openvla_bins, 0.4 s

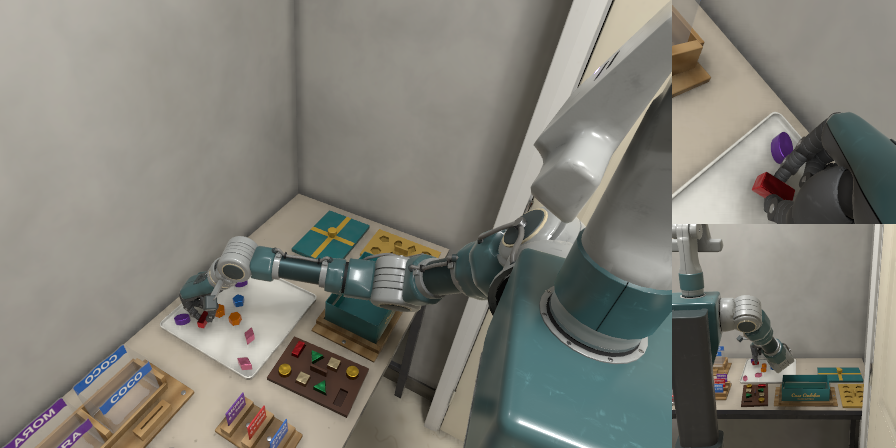R -308 214 974, -4 78 63, -98 -17 15, 4, tips 15 33 124, 16 60 125, 6 44 71, -10 40 63, -21 39 56. Base. Camera 1628, 4 -78 -63

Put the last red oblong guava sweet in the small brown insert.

187 140 98 128 134 134 0 127 127 128 128 128 128 128 128 125 128 129 126 128 129 126 128 128 128
